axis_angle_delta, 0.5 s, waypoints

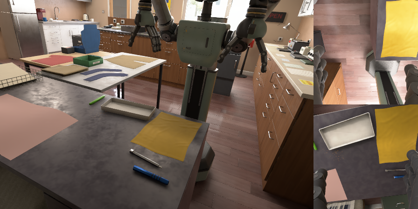R 581 -117 395, 0 0 -100, 0 100 0, 126, tips 0 -75 145, 23 74 147, 0 74 147, -23 74 147. L 592 318 397, 0 0 -100, 0 -100 0, 126, tips 0 76 145, 23 -74 147, 0 -74 147, -23 -74 147. Base. Camera 1319 367 527, -80 -42 -44, -50 86 8

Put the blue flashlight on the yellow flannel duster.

right position: 0.1 0.0 0.0; rotation: 0.89 -0.45 -0.03 0.1
left position: 0.1 0.0 0.0; rotation: 1.00 0.08 -0.01 0.1
base: 2.2 3.1 -13.4
